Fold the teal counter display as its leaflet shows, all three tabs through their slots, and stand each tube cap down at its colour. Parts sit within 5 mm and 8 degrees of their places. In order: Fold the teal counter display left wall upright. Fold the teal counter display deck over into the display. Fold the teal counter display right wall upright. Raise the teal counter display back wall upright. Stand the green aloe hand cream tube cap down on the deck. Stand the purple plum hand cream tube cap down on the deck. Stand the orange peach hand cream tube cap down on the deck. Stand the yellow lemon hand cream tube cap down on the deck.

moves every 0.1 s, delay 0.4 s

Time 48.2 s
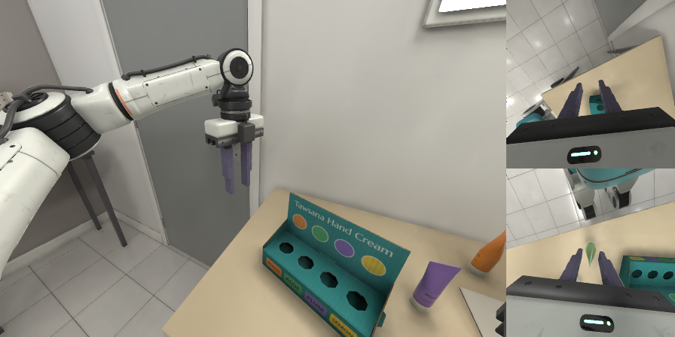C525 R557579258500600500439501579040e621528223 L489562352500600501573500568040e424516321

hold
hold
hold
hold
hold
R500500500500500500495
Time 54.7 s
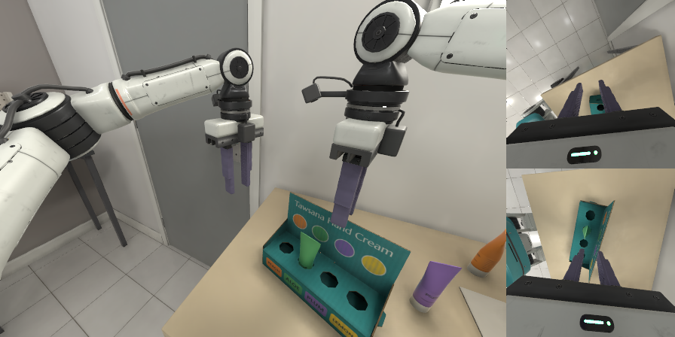C525 R541555316500600500564500577035e583503256 L489562352500600501573500568040e424516321

R545509488500488499500e526511480
R542513488500489500500e525513480
R533522490499492500500e521515484
R523527494500495499500e516515489
R512519497500497499500e508509495
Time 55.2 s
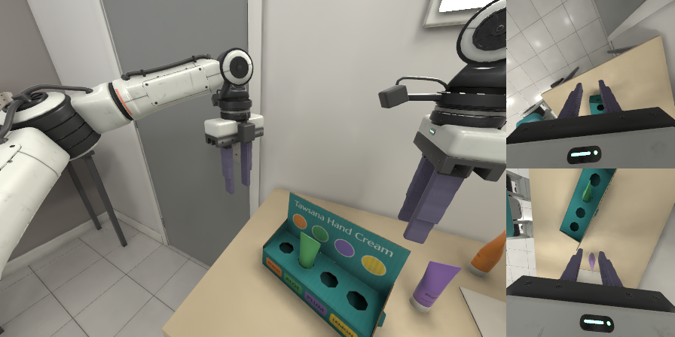C525 R568557308500600500543500590039e603509242 L489562352500600501573500568040e424516321

hold
hold
hold
hold
R499512500
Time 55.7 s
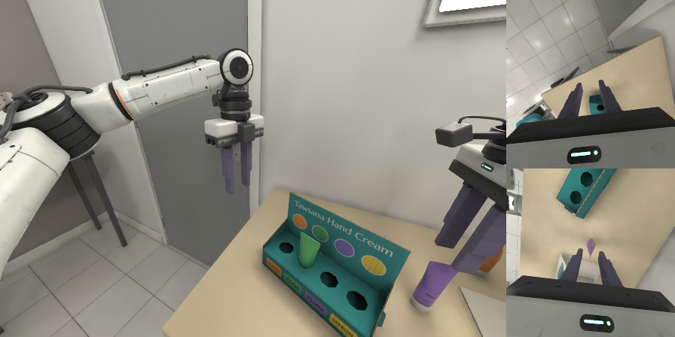C525 R582567304500600500532500595039e610514236 L489562352500600500573500568040e424516321

R499525500
R499531500
R499528500
R499517500
hold
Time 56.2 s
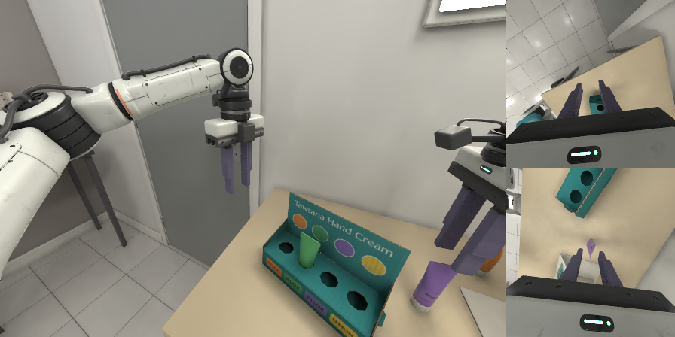C525 R582568304500600500532500595039e611515237 L489562352500600501573500568040e424516321

hold
R500499500500500500475
hold
hold
hold
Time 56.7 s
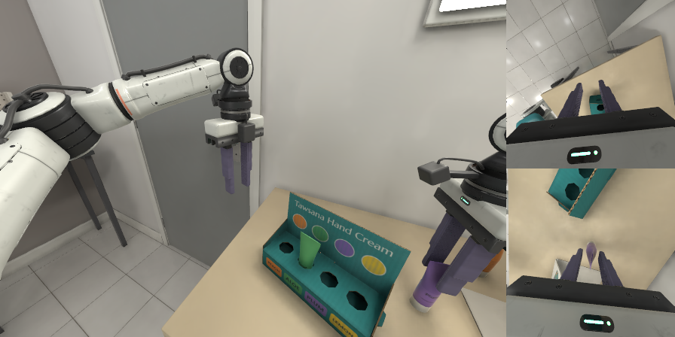C525 R581580304500600500532500595039e613520237 L489562352500600501573500568040e424515321

hold
hold
R500500500500500500495
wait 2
R500479500e496488499
R500458500e492480500
R496449501500501500500e488478502
R493451501500502500500e486479505
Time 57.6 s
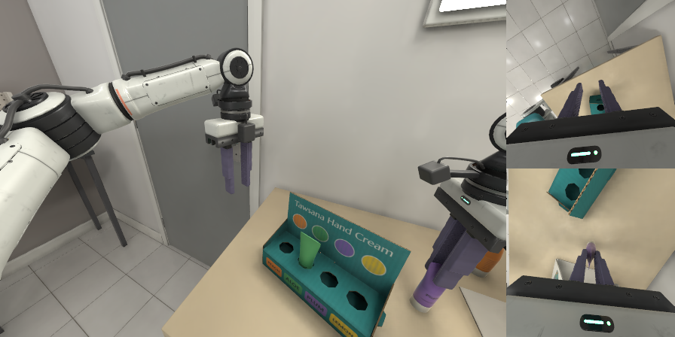C525 R581580304500600500532500595018e612520237 L489562352500600501573500568040e424516321

R487453502500504500500e483478507
R482455502500506500500e478472506
R479456502500507500500e473469505
R477457503500508500500e470469505
R472464503500509500500e468473506
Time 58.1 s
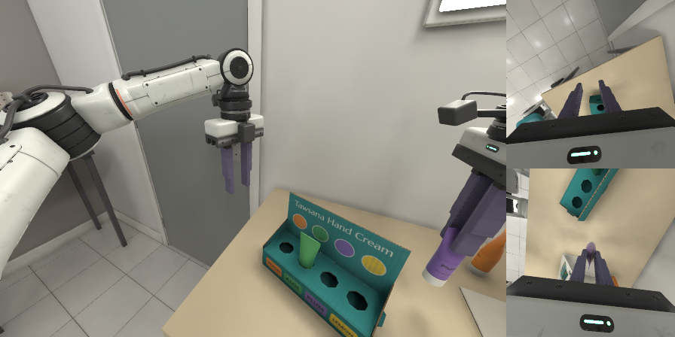C525 R579557305500600500534500594018e608511237 L489562352500600501573500568040e424516321

R467474504500510500500e470479507
R460486505500513500500
R454496506500515500500
R451501506500515500500
R453504506500514500500e472494510
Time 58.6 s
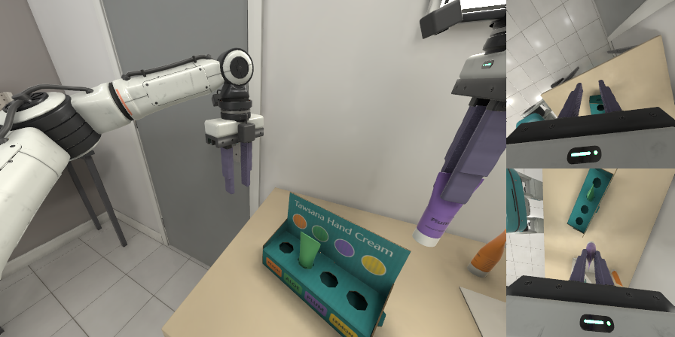C525 R564534306500600500550500587018e590493242 L489562352499600501573500568040e424515321

R464516504501511500500
R476530503501508500500
R487541502500504501500
R494547501
R499549500500501501500
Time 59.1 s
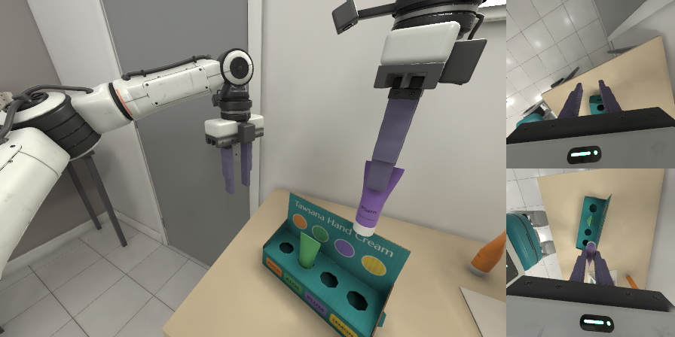C525 R540536310501600500571499571018e576490248 L489562352500600501573500568040e424516321

R500546499
R500528499
hold
hold
R500499500
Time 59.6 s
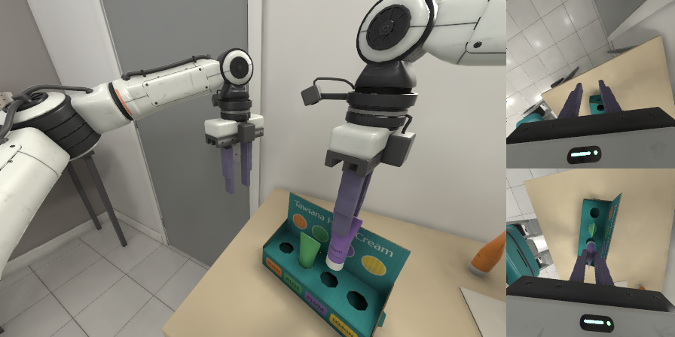C525 R536558310500600500574500567018e581496251 L489562352500600501573500568040e424516321

hold
R500500500
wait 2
R499505500
R498509500
R499511500e499501501
R500510500
